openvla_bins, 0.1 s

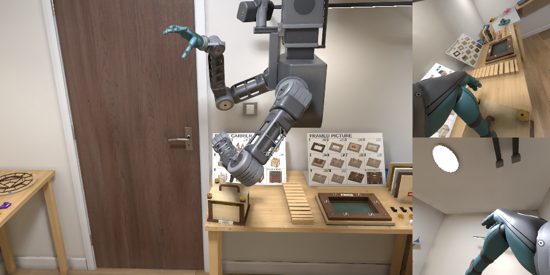R -121 -382 1490, -60 59 -54, -51 -81 -31, 96, tips 15 -12 123, 21 106 124, 4 106 125, -13 107 122. L 169 186 1722, 1 93 35, -87 19 -46, 96, tips 15 12 123, 24 -106 124, 6 -106 125, -10 -40 66. Base. Camera 992, -3 -94 -35

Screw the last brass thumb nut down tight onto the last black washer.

128 128 128 128 128 128 255 128 128 128 128 128 128 128 128 128 128 128 128 124 130 119 128 115 123 255 128 128 128 128 128 128 128 128 128 128 128 128 128 128 128
